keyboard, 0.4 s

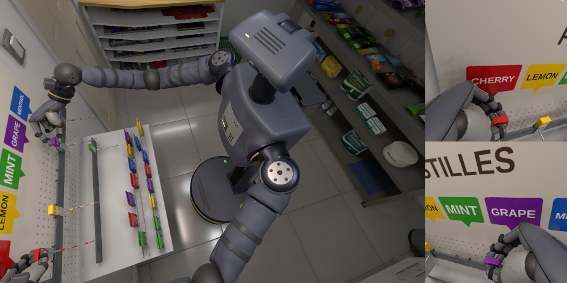R -471 606 304, 22 71 -67, -95 0 -31, 7, tips 15 35 124, 24 57 126, 6 57 125, -10 42 56, -22 42 51. L -386 598 -27, -23 70 67, 95 1 31, 7, tips 15 -35 124, 24 -56 126, 7 -57 125, -10 -43 56, -22 -42 51. Base. Camera 948, 8 88 47, 100 -9 0

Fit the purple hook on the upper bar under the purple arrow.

R> a20 r4 w12 x7 L> x7
